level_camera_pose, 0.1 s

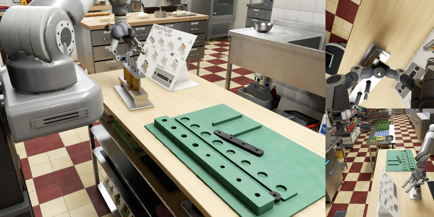R -192 377 1347, 1 100 2, 58 -2 81, 23, tips 0 -26 157, 30 118 163, 0 21 159, -30 119 162. Base. Camera 1375, 0 44 90, 100 0 0
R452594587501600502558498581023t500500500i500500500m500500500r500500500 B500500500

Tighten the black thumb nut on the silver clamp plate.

R452594586502600501587498549008t500511496i500492506m500485492r500492506
